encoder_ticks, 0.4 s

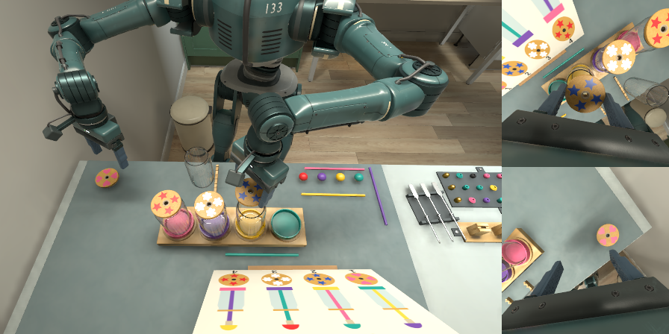R joints 71 57 -66 105 73 -95 59, 483 -291 164, 17 -4 -98, -26 -97 0, 86. L joints 97 32 -89 91 -88 86 -154, 519 106 227, 14 -10 -99, -55 -83 0, 68. Torso joints 415. Base. Camera 770 156 726, -52 -11 -84, -24 97 2
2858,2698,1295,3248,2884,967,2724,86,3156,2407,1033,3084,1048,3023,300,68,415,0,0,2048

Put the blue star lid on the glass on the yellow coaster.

2858,2698,1295,3248,2884,967,2724,86,3128,2406,1019,3067,1021,2996,306,57,415,0,0,2048
